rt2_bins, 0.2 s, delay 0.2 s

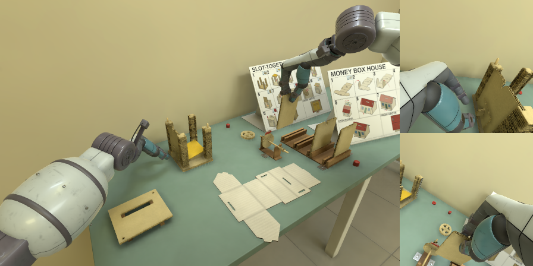R 756 -266 232, 11 1 -99, 99 13 11, 1, tips 22 47 153, 30 67 155, 6 69 154. L 874 174 59, 15 -69 -70, -97 -25 5, 10, tips 21 -37 153, 23 -80 155, 9 -54 93. Base. Camera 209 265 517, 81 -30 -51, -37 -93 -6

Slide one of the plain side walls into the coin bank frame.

0 130 165 135 129 119 128 255 128 128 128 128 128 128 128 128 128 128 128 128 128 128 128 234 128 128 128 128 128 128 128 128 128 128 128 128
